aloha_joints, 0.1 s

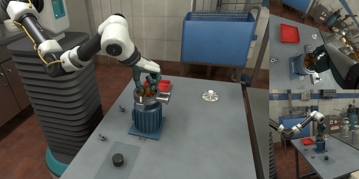R joints 46 22 81 48 -99 -40, 592 -310 181, 0 0 -100, 69 73 0, 23, tips 15 28 124, 23 67 126, 6 66 125, -9 40 66, -21 39 60. Torso joints 340. Base. Camera 745 -889 552, -27 80 -53, 96 29 -6
[0.804, 0.392, 1.414, 0.835, -1.722, -0.698, 0.24, 0.015, 0.028, 0.124, 0.023, 0.067, 0.126, 0.006, 0.066, 0.125, -0.009, 0.040, 0.066, -0.021, 0.039, 0.060, 0.340, 0.000, 0.000, 0.000]

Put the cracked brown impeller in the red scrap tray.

[0.804, 0.393, 1.415, 0.836, -1.724, -0.698, 0.20, 0.015, 0.031, 0.124, 0.024, 0.067, 0.125, 0.006, 0.062, 0.125, -0.010, 0.040, 0.065, -0.021, 0.039, 0.059, 0.340, 0.000, 0.000, 0.000]
